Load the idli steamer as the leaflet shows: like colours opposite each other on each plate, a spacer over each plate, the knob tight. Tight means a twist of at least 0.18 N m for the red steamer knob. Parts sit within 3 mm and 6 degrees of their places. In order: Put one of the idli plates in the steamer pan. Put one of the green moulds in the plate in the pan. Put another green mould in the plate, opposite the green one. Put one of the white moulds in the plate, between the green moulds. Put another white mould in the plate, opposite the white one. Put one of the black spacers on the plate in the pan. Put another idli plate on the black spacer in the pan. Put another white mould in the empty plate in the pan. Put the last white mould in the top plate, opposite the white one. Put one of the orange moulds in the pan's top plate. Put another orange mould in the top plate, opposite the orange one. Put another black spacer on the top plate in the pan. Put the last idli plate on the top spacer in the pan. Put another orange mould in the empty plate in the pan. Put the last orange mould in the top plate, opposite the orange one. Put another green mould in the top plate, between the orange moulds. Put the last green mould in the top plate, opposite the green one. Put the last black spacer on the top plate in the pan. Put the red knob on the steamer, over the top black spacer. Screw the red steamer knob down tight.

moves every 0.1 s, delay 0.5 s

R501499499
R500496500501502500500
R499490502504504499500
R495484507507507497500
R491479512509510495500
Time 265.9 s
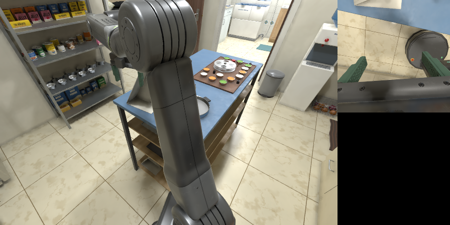C541 R460593407500600500593500463110e498521323

R488478516510512494500
R488478518510513494500
R487479519510513494500
R486480520510512493500
R486481521510512492500
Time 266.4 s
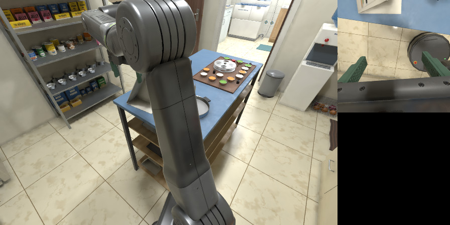C541 R458588409503600507589500455110e498521322

R486481521510513492500
R485485522509513492500
R485489523508512491500
R487494519507510492500
R492498512505507494500
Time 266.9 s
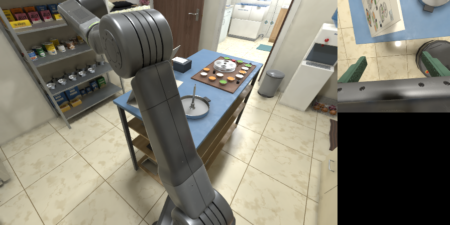C541 R450576421521595523575500434110e486528329

R497499505503504497500
hold
hold
hold
R501500500
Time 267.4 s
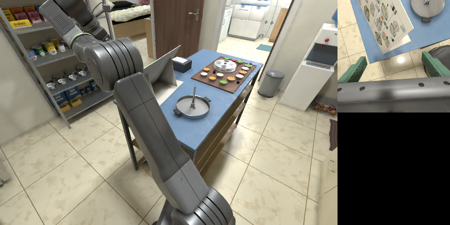C541 R443571431538588529561500420110e473541340

hold
hold
B501498502
B503494504
B506489507
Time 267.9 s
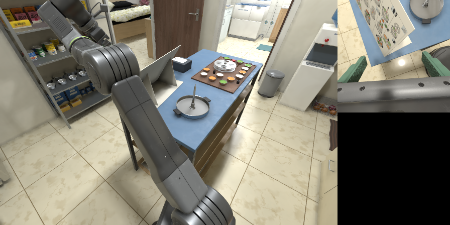C541 R443571432540586530559500419110e470545342

B508485510
B511482513
B513478515
B515474518
B517470521
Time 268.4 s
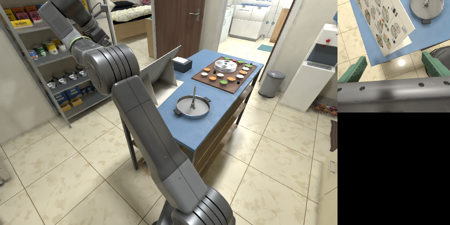C541 R443571432541586530559500419110e469545342

B519467524
B521464526
B523460528
B526457530
B528454533
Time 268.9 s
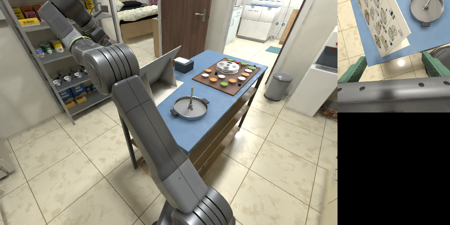C541 R443571432541586530559500419110e469545342

B529451535
B530449537
B532447538
B534444539
B535442541
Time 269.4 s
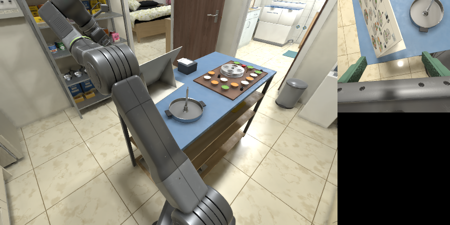C541 R443571432540586530559500419110e470545342

B536441543
B536439544
B537438544
B538437545
B539436546
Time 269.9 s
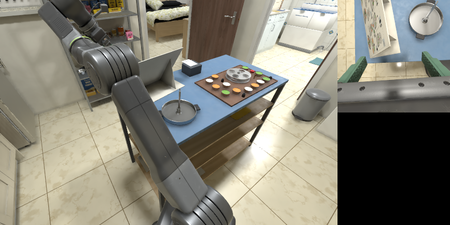C541 R443571432541586530559500419110e470545342

B540435546
R501499499 B540435546
B539435546
B539436546
B539436546
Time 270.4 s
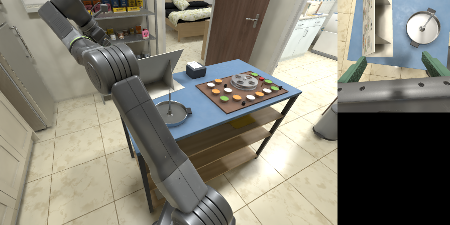C541 R443571432541586530559500419110e467545343

B539437546
B538438545
B537439544
B536440543
B535441541
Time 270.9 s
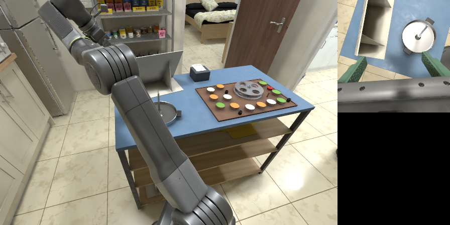C541 R442571432541586530559500419110e467545343

B534443540
B533446539
B531449537
B529451535
B528453533
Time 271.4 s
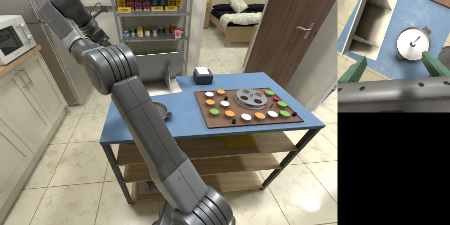C541 R442571432541586530559500419110e469545342

B526456531
B524459529
B522462527
B520466525
B518469522
